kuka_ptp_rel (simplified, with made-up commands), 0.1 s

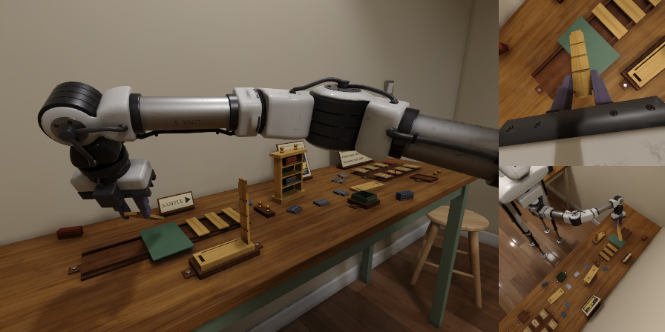R joints -12 104 -96 61 -106 98 101, 818 379 946, 45 -27 -85, -52 -86 0, 29. Torso joints 553. Base. Camera 324 429 1142, 82 -52 -25, -55 -84 -4

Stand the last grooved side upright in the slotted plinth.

PTP_REL {A1 -0.61, A2 0.23, A3 1.23, A4 -2.89, A5 1.88, A6 1.56, A7 0.70}
GRIP(0.3)
